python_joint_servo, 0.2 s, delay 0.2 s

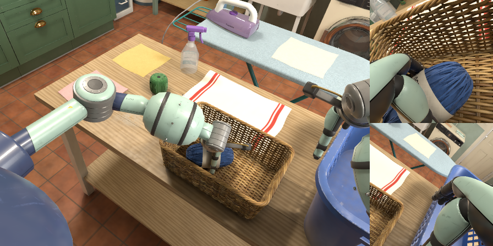R joints 96 44 -61 95 -112 97 -136, 602 -238 342, 0 0 -100, 100 0 0, 96, tips 15 -12 123, 21 106 124, 4 106 125, -13 107 122. L joints 89 9 -103 77 62 -86 108, 616 11 36, -9 -6 -99, -81 -57 11, 96, tips 15 12 123, 21 -106 124, 4 -106 126, -13 -107 122. Torso joints 339. Camera 101 -187 772, 59 35 -73, 57 -82 7
right.servo_j([1.676, 0.770, -1.063, 1.663, -1.951, 1.701, -2.376])
right.gripper.move(0.096)
right.move_thumb(0.015, -0.012, 0.123)
right.move_index(0.021, 0.106, 0.124)
right.move_middle(0.004, 0.106, 0.125)
right.move_ring(-0.013, 0.107, 0.122)
left.servo_j([1.561, 0.149, -1.797, 1.347, 1.080, -1.497, 1.887])
left.gripper.move(0.096)
left.move_thumb(0.015, 0.012, 0.123)
left.move_index(0.021, -0.106, 0.124)
left.move_middle(0.004, -0.106, 0.126)
left.move_ring(-0.013, -0.107, 0.122)
torso.move(0.339)

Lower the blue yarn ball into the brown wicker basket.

right.servo_j([1.676, 0.771, -1.063, 1.664, -1.951, 1.702, -2.376])
left.servo_j([1.591, 0.155, -1.772, 1.361, 1.101, -1.528, 1.873])
left.move_index(0.021, -0.106, 0.125)
left.move_ring(-0.013, -0.106, 0.121)
